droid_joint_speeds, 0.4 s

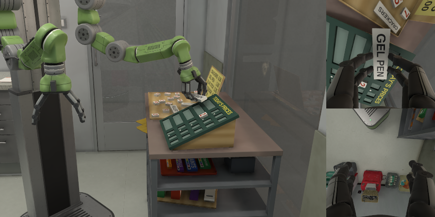R joints 4 -15 73 55 118 150 61, 494 -229 210, 0 0 -100, 61 80 0, 126, tips 18 -74 147, 18 74 147, -18 74 147, -18 -74 147. L joints 25 -6 58 52 138 102 16, 537 455 151, 22 29 -93, 26 90 34, 30, tips 18 23 146, 18 -23 146, -18 -23 146, -18 23 146. Torso joints 847. Base. Camera 1389 -689 565, -65 69 -32, 73 69 1

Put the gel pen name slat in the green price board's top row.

[0.00, -0.01, 0.01, 0.00, 0.00, 0.00, 0.00, 0.00, 0.000, 0.000, 0.000, 0.000, 0.000, 0.000, 0.000, 0.000, 0.000, 0.000, 0.000, 0.000, -0.13, 0.40, -0.24, -0.31, 0.04, -0.33, -0.47, 0.89, 0.000, 0.000, 0.000, 0.000, 0.000, 0.000, 0.000, 0.000, 0.000, 0.000, 0.000, 0.000, 0.000, 0.000, 0.000, 0.000]
